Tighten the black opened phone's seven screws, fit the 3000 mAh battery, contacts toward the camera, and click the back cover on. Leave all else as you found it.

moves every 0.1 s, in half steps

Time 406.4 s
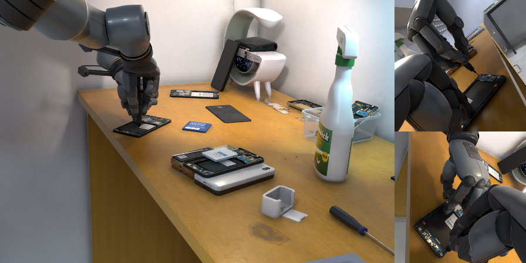C519 R468579512500600500527500596000t521542621i524553624m506557624r486543556e445508405 L466590532526588461451547573000t523456581i523457622m506456575r487460567e369518554

R507510498500608502500e390606513
R507510496500616500500t498519492i499490496m500482491e390598540
R505510495500620500500e400582565
R503510495498620500500i499489495m500483491e416564585
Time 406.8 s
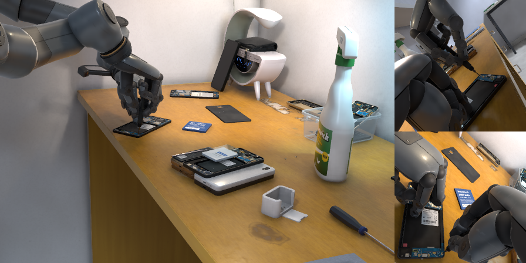C519 R469578512500600501584500554000t521541622i524553624m506556624r486543556e423527412 L466590532526588461451547573000t523456581i523457622m506456575r487460567e369518554

R503510495498618500500e431548599
R501510496498588500500e454528580
R499510498498542501500
hold
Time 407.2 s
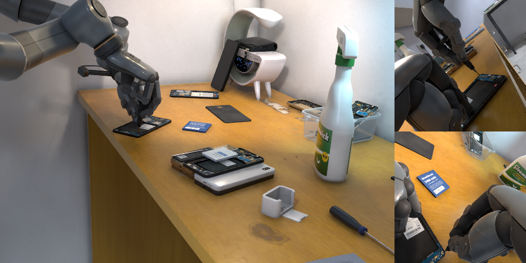C519 R469578511500600500600500496000t520540622i524552624m506556624r486543556e414534427 L466590532526588460451548573000t523456581i523457622m506456575r487460567e369518554

Li500504498
hold
L500514500
hold
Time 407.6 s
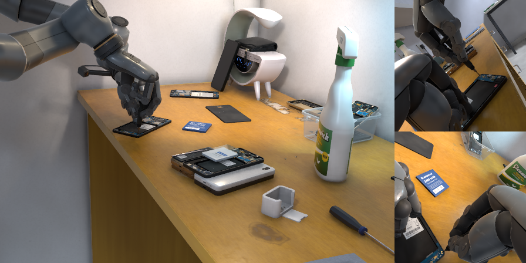C519 R469578511500600500600500496000t521540622i524552624m506556624r486543556e414534427 L466590532526588460451547573000t523456581i523457622m506456575r487460567e369518554

Li500504498
hold
hold
Li500504498
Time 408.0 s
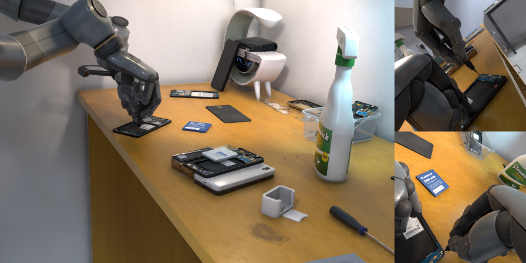C519 R469578511500600500600500496000t521540622i524552624m506556624r486543556e414534427 L466590532526588460451547573000t523456581i523458622m506456575r487460567e369518554

Li500505498
hold
R500502500
R500490500 L500512500i500504498
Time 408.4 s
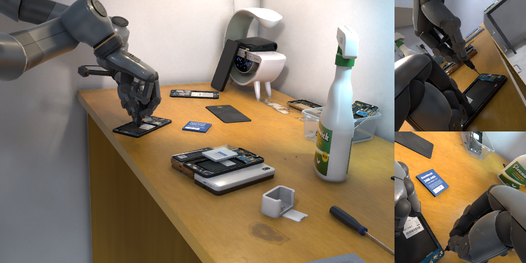C519 R469578511500600500600500496000t520540622i524552624m506556624r486543556e414534427 L466590532526588460451547573000t523457581i523457622m506456575r487460567e369518554

R502488500500482500500i499491496m500484492 Li500503498
R503492503500456500500t497513495i500494498m500487494
R501498502500424500500e538476429 Li500502499
R501500504500398500500t498516493i500494497m500485492
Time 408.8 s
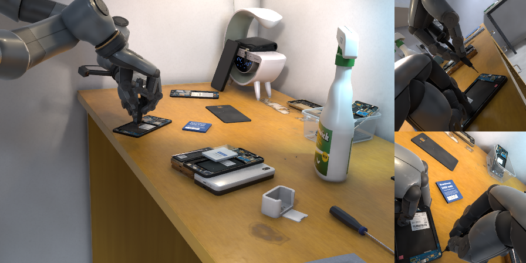C519 R469576511500600499596500526000t520540622i524552624m506556624r486543556e418531419 L466590532526588460451547573000t524456581i523457622m506456575r487460567e369518554

R499500504500386500500t498519491i499492496m500484491 Li500503498
R497498503502382500500t499522490i499491496m500483490e591422427 Li500504498
R497498503502386500500
R498498501501394502500
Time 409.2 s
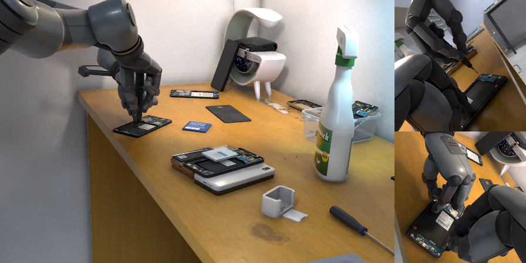C519 R467576512501600499535500594000t520540622i524552624m506556624r486543556e436516404 L466590532526588461451547573000t524456581i523458621m506456575r487460567e369518554

R498498501500400502500 Li500505498
R502498499500406500500
R502498499500408502500e562434542 Li500505497
R502500499500406502500
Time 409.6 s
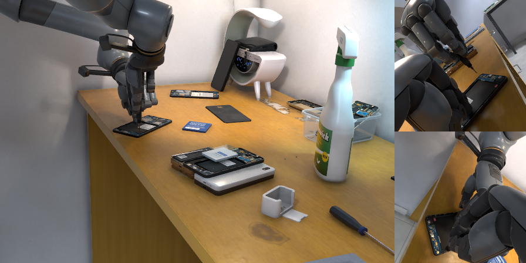C519 R467576511501600499467501594000t520540622i524552624m506556624r486543556e453498408 L466590532526588460451547573000t523456581i523458621m506456575r487460567e369518554

R498498501500404502500
R498498500500398502500
R500498500500388502500 Li500505498
R502500500498382501500
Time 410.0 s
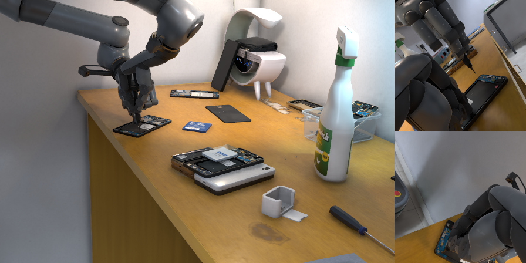C519 R467576510501600501416501554000t520540622i524552624m506556624r486543556e458497424 L466590532526588461451547573000t524456581i523459621m506456575r487460567e369518554

R502500499498380501500 Li500506497
R502500499498380501500
R505500497498382500500e494482601
R506500499497382497500
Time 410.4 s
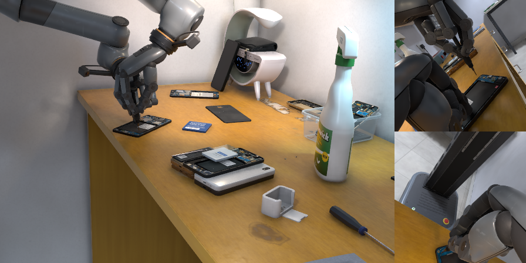C519 R468576510500600501408501460000t520540622i524552624m506556624r486543556e458495447 L466590532526588460450547573000t523456581i523459621m506456575r487460567e369518554

R508502500497382497500
R508502502496380499500
R510502502498380500500e498482526
R508502502498406500500e504482511
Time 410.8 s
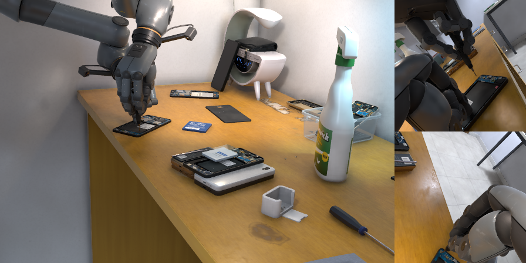C519 R469577510499600501462501408000t520540622i524552624m506556624r486543556e456492457 L466590532526588460451547573000t523456581i523460620m506456575r487460567e369518554

R504500501499454498500
hold
Rt498519492i499493497m500485492
Rt497514494i500495497m500487493
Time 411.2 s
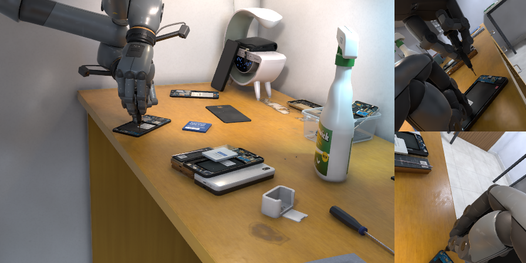C519 R469576510500600501481501402000t520540622i524552624m506556624r486543556e456491457 L466590532526588461451547573000t523456581i523460620m506456575r487460567e369518554

hold
Ri500495498
hold
R502502500
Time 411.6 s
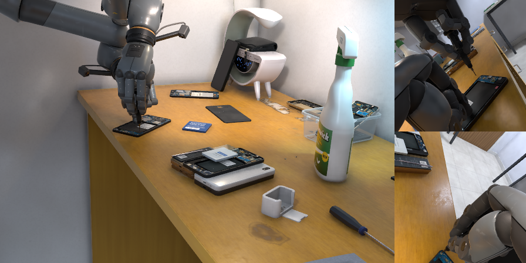C519 R469576510500600500481500402000t520540622i524552624m506556624r486543556e456491457 L466590532526588461451547573000t523456581i523461620m506456575r487460567e369518554

hold
hold
hold
hold
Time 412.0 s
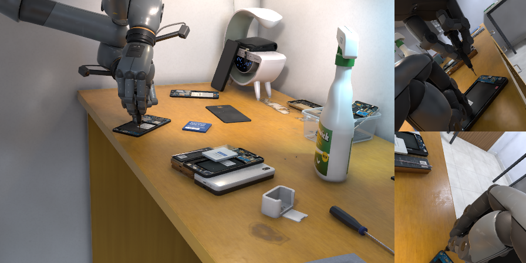C519 R469576510500600500481500402000t520540622i524552624m506556624r486543556e456491457 L466590532526588461451547573000t523456581i523461620m506456575r487460567e369518554

hold
hold
hold
hold
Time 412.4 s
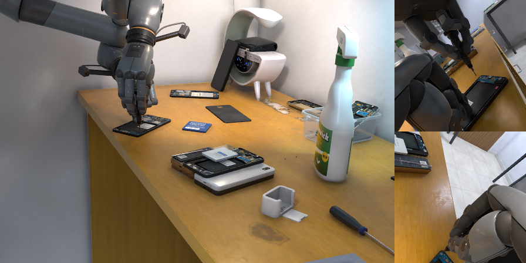C519 R469576510500600500481500402000t520540622i524552624m506556624r486543556e456491457 L466590532526588461451547573000t523456581i523461620m506456575r487460567e369518554

hold
hold
L498512500
hold
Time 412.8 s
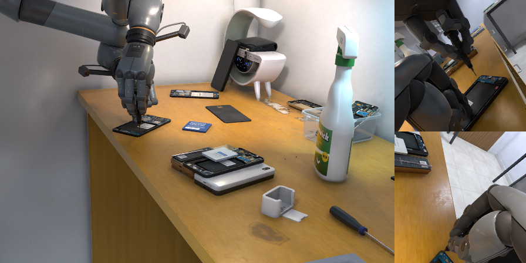C519 R469577510500600500481500402000t520540622i524552624m506556624r486543556e456491457 L466590532526588461451547573000t523456581i523461620m506456575r487460567e369518554

R500504500
R498506500
R496508499
R498508500
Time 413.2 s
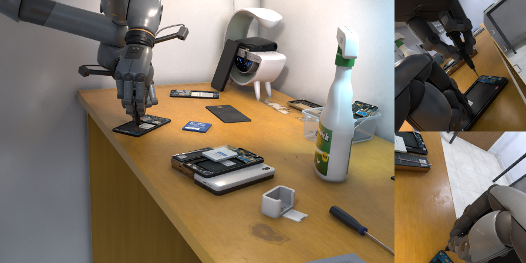C519 R468578509500600500481500402000t520540622i524552624m506556624r486543556e456492457 L466590532526588461451547573000t523456581i523461620m506456575r487460567e369518554

R500508500
L498512501
R500504500
Rt498517493i499493497m500486493
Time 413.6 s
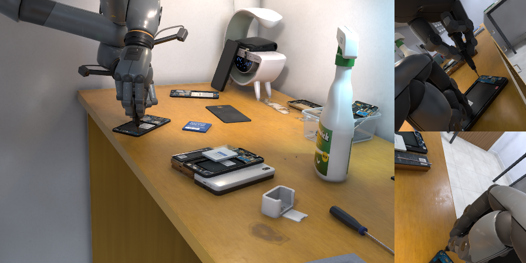C519 R468578509500600500481500402000t520540622i524552624m506556624r486543556e456492457 L466590532526588461451547573000t523456581i523461620m506456575r487460567e369518554

Rt498516494i500494498
Rt498518492i499493497m500485492
Rt499520491i499491496m500484491 Li500503498
Rt499522490m500483491
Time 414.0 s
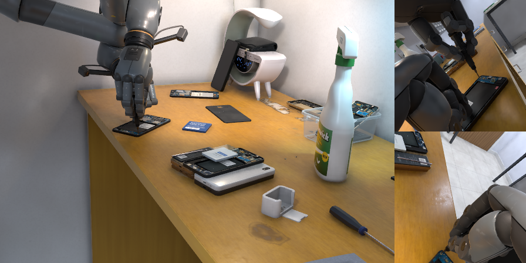C519 R468578509500600500481501402000t521540622i524552624m506556624r486543556e456492457 L466590532526588461451547573000t523456581i523461619m506456575r487460567e369518554

hold
Rt499521490i499490495m500484491 Li500503499
hold
hold
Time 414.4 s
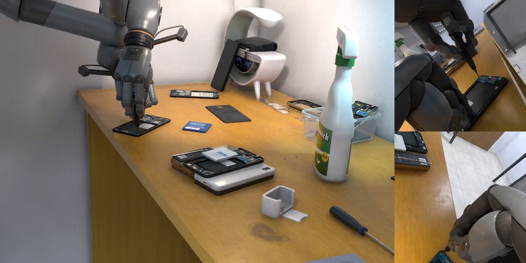C519 R468578509500600500481501402000t521541622i524552623m506556624r486543556e456492457 L466590532526588461451547573000t523456581i523461620m506456575r487460567e369518554

L498512500
hold
Li500503498
hold
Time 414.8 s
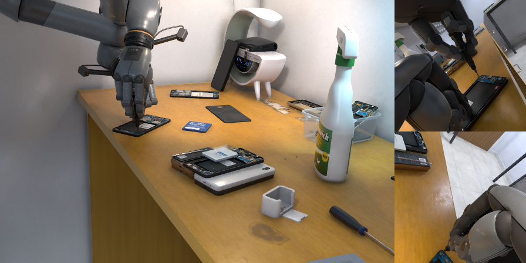C519 R468578509500600500481500402000t521541622i524552623m506556624r486543556e456492457 L466590532526588461451547573000t523456581i523461620m506456575r487460567e369518555

Li500502499
R502502500
hold
Rt499518492i499491496m500485492
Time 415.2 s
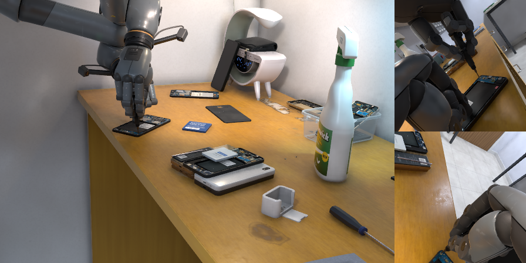C519 R468578509500600500481500402000t521541622i524552623m506556624r486543556e456492457 L466590532526588461451547573000t523456581i523461620m506456575r487460567e369518555

Rt498513495i500494498m500487494
R502504500500516500500 Li500502499
R500504500500546502500i500495498m500487493
R496506499500576502500t498515493i500494497m500486492
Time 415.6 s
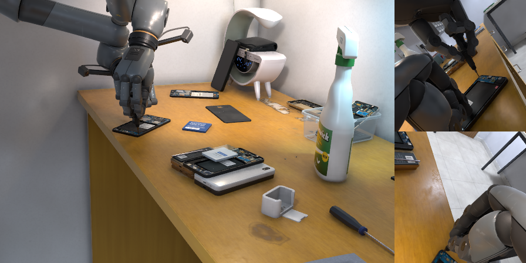C519 R468578509500600500460500409000t520540622i524552624m506556625r486543556e456493457 L466590532526588461451547573000t523456581i523460620m506456575r487460567e369518555

R496506499500600502500t498518492i499493497m500485492 Li500502499
R496506501500612500500t499520491i499492496m500484491e506512465
R496506501500616502500t499521490i499491496 Li500501499
R497504503501618502500
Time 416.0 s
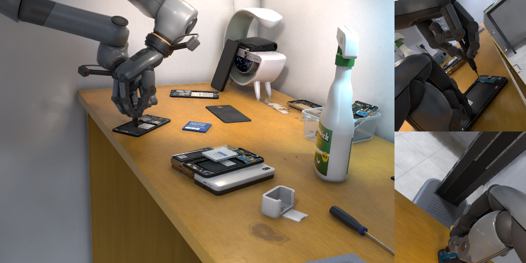C519 R466579510500600500406500467000t521541622i524552623m506556624r486543556e456496450 L466590532526588461451547573000t523456581i523460620m506456575r487460567e369518555

R499504504501618502500t499521491i499490496e510514408
R499506504502618500500
R501506504500616500500 Li500502499
R503506505501616502500e490506395
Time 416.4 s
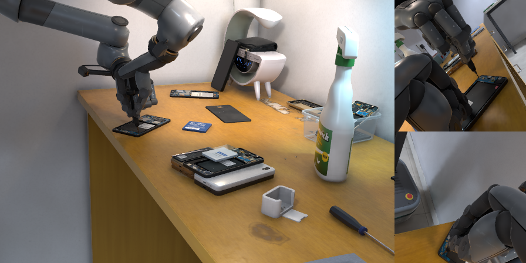C519 R466579511501600499413501549000t521541622i524552624m506556624r486543556e457499430 L466590532526588461451547573000t524456581i523460620m506456575r487460567e369518555

R505506505501618502500 Li500503499
R503506503501614502500e469516406 L498514500
R501508502502604500500e445548421
R503506503502598500500e432564439 Li500503498
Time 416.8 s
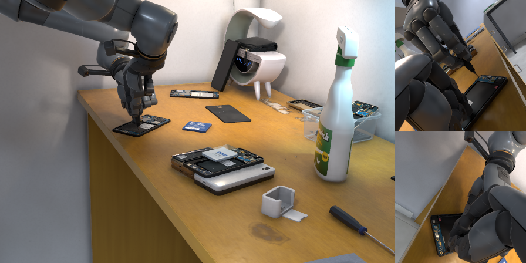C519 R466579512500600499475501597000t521540622i524552624m506556624r486543556e451503411 L466590532526588461451547573000t523456581i523460620m506456575r487460567e369518554

R505506503502600500500 L500512500
R507504504502602500500
R505506503500606500500
R508506502500612500500 Li500503499
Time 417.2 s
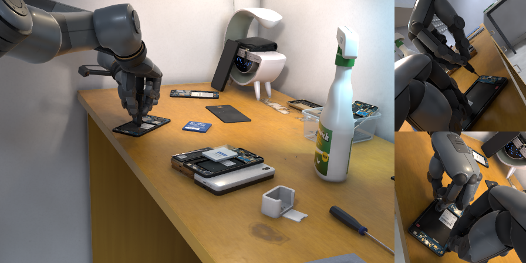C519 R467579513499600500539501592000t521540622i524552624m506556624r486543556e433519406 L466590532526588461451547573000t523456581i523461619m506456575r487460567e369518554

R509506498500616498500
R507506496499618498500 Li500504498
R505506495498618500500
R501506496498616500500e448528599 Li500504498
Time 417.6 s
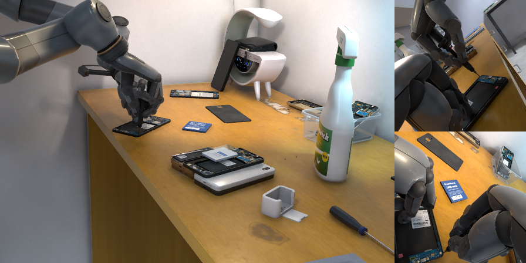C519 R469579512499600500595501530000t521540622i524552624m506556624r486543556e412534421 L466590532526588461451547573000t523456581i523461620m506456575r487460567e369518554

R500506498498580500500
R500506500
R500506500500506500500
Li500503498
